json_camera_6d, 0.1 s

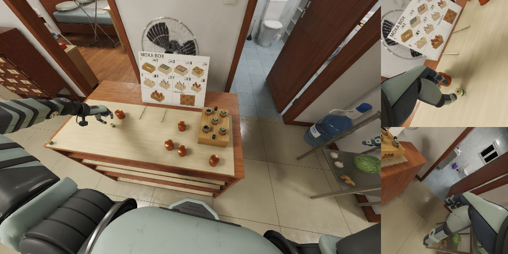R 506 85 340, 1 58 82, 23 -80 56, 81, tips 13 -10 103, 18 89 104, 3 90 105, -11 90 102. L -447 -40 690, -1 57 82, -55 68 -48, 16, tips 13 -19 105, 13 -60 105, 5 -36 62, -8 -34 55. Base. Head 11 54. Camera 614, 0 -58 -81
{"right": {"position": [0.506, 0.085, 0.340], "rotation": [-0.974, -0.182, 0.137, 0.228, -0.796, 0.561], "gripper": 0.081, "thumb": [0.013, -0.010, 0.103], "index": [0.018, 0.089, 0.104], "middle": [0.003, 0.090, 0.105], "ring": [-0.011, 0.090, 0.102]}, "left": {"position": [-0.447, -0.040, 0.690], "rotation": [0.833, 0.457, -0.313, -0.553, 0.679, -0.482], "gripper": 0.016, "thumb": [0.013, -0.019, 0.105], "index": [0.013, -0.060, 0.105], "middle": [0.005, -0.036, 0.062], "ring": [-0.008, -0.034, 0.055]}, "base": [0.000, 0.000, 0.000], "head": [0.187, 0.948]}

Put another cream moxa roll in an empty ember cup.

{"right": {"position": [0.506, 0.085, 0.340], "rotation": [-0.974, -0.183, 0.135, 0.228, -0.796, 0.561], "gripper": 0.081, "thumb": [0.013, -0.010, 0.103], "index": [0.018, 0.089, 0.104], "middle": [0.003, 0.090, 0.105], "ring": [-0.011, 0.090, 0.102]}, "left": {"position": [-0.448, -0.026, 0.710], "rotation": [0.833, 0.456, -0.314, -0.553, 0.679, -0.482], "gripper": 0.016, "thumb": [0.012, -0.019, 0.105], "index": [0.012, -0.059, 0.105], "middle": [0.005, -0.036, 0.062], "ring": [-0.008, -0.034, 0.055]}, "base": [0.000, 0.000, 0.000], "head": [0.187, 0.948]}
